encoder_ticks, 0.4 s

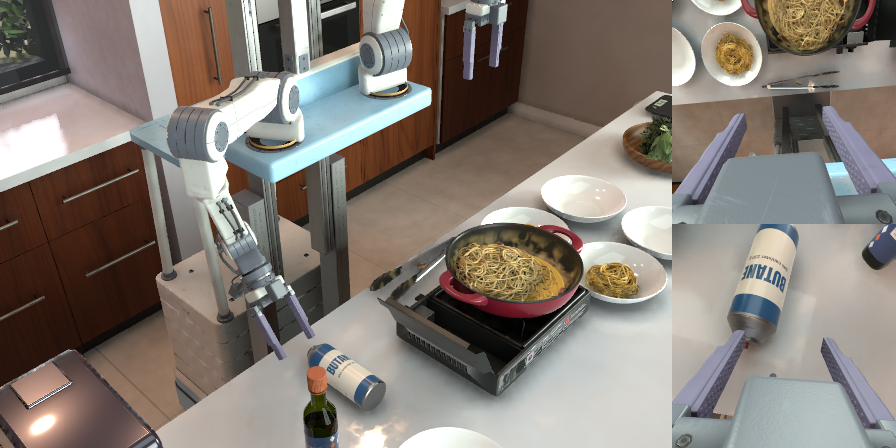R joints 62 72 132 -44 -55 -37, 549 -396 84, 64 0 -77, 14 -98 12, 80. L joints -11 1 102 0 77 11, 605 121 539, 0 0 -100, 0 -100 0, 80. Torso joints 984. Camera 1402 -1058 1081, -61 57 -55, 70 71 -4
2751,2866,3549,1551,1426,1630,80,1923,2054,3211,2049,2926,2173,80,984

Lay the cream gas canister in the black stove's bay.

2763,2963,3565,1510,1237,1667,80,1923,2054,3211,2049,2926,2173,80,984
